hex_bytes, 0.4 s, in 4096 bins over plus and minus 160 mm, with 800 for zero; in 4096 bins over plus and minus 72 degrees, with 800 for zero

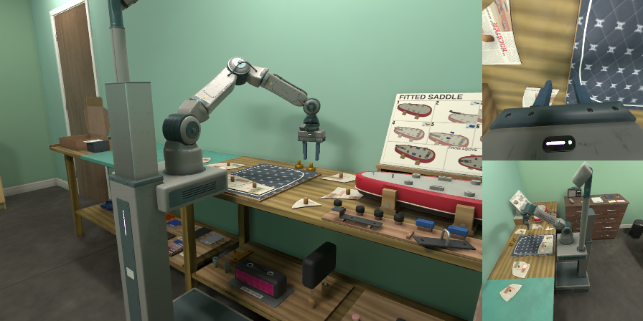R 302 301 1389, 1 100 2, -86 0 50, 42. Base. Camera 421, -1 22 98, 100 3 0

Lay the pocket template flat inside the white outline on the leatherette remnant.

4EE55690F7FC75A7E29D3800800800
